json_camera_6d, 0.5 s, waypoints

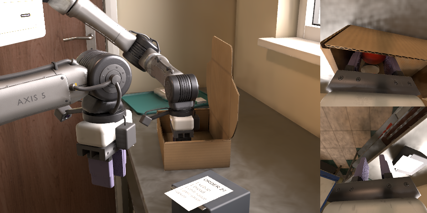R -88 114 634, 2 95 31, 40 -29 87, 30. L 59 116 1030, 2 95 31, -8 -31 95, 56. Base. Camera 466, -2 -95 -31
{"right": {"position": [-0.088, 0.114, 0.634], "rotation": [-0.917, -0.105, 0.384, 0.398, -0.293, 0.869], "gripper": 0.030}, "left": {"position": [0.059, 0.116, 1.030], "rotation": [-0.996, 0.045, -0.071, -0.081, -0.307, 0.948], "gripper": 0.056}, "base": [0.000, 0.000, 0.000]}

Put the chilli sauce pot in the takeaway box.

{"right": {"position": [-0.088, 0.114, 0.634], "rotation": [-0.917, -0.105, 0.384, 0.398, -0.293, 0.869], "gripper": 0.030}, "left": {"position": [0.059, 0.116, 1.030], "rotation": [-0.996, 0.045, -0.071, -0.081, -0.307, 0.948], "gripper": 0.071}, "base": [0.000, 0.000, 0.000]}
